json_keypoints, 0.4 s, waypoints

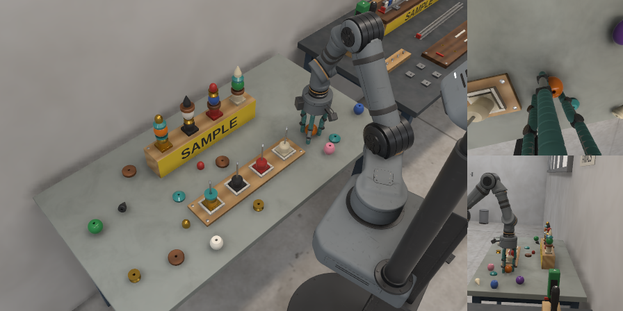R 390 -288 866, 0 0 -100, 31 -95 0, 53. Base. Camera -16 763 2027, 38 -53 -76, -82 -58 0
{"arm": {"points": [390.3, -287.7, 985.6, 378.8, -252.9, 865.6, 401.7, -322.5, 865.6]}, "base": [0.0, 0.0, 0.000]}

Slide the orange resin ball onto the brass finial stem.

{"arm": {"points": [393.6, -274.1, 1060.6, 379.3, -242.0, 940.8, 407.6, -304.5, 940.4]}, "base": [0.0, -0.1, 0.000]}
